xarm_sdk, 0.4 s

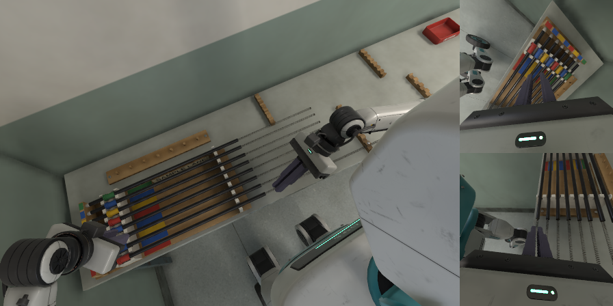R 312 -20 67, -7 71 -70, 97 -11 -21, 6. L 394 413 169, 19 -2 -98, 76 63 14, 20. Base. Camera 201 147 775, 37 -13 -92, -50 -86 -8
right.set_servo_cartesian([311.6, -19.6, 66.8, -163.5, -43.5, 72.2])
right.set_gripper_position(37)
left.set_servo_cartesian([394.4, 413.1, 168.8, 172.0, 8.0, 128.4])
left.set_gripper_position(133)
base.move(0.0, 0.0, 0.0)

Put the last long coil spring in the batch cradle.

right.set_servo_cartesian([314.2, 5.7, 66.4, -163.5, -43.6, 72.0])
right.set_gripper_position(0)
left.set_servo_cartesian([394.2, 413.0, 168.7, 172.0, 8.0, 128.4])
